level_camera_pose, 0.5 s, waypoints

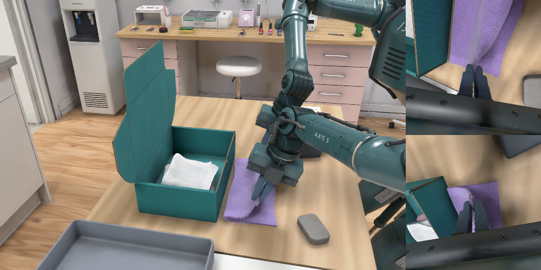R 154 543 855, -32 94 7, 92 33 -21, 6. L 111 544 660, -32 94 6, 92 33 -21, 4. Base. Camera 1411, -2 50 87, 100 3 0
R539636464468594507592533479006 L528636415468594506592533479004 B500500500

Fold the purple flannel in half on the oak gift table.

R542644463463593508590538479008 L532645414463593508590538480002
